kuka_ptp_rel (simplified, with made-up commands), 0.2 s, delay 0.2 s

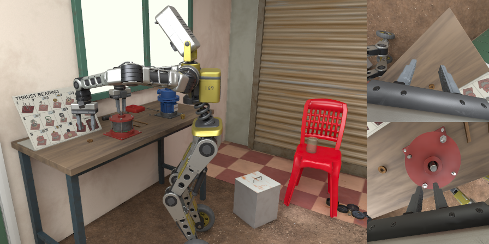R joints 83 3 -78 82 -99 100 120, 424 58 159, 0 0 -100, -67 -75 0, 24. L joints 111 51 -123 82 -74 77 -60, 503 338 147, 0 0 -100, 100 7 0, 51. Torso joints 400. Base. Camera -91 1579 591, 10 -95 -31, -99 -11 0

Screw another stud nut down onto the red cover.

R: PTP_REL {A1 4.60, A2 7.04, A3 -1.17, A4 4.71, A5 5.36, A6 -0.12, A7 -1.50}
L: PTP_REL {A1 -0.01, A2 -0.03, A3 -0.08, A4 -0.15, A5 0.08, A6 -0.03, A7 -0.15}
